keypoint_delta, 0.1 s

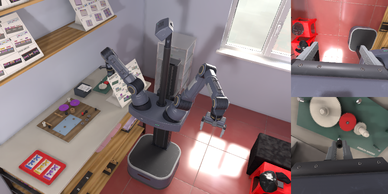R -291 1364 1880, 0 100 0, -13 0 99, 15. L 435 1033 939, 0 100 0, -89 0 45, 110. Base. Camera 1441, 3 64 77, 100 -4 0

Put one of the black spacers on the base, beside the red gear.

R500502500498501507500501493 L500500500500500500500500500 B500500500
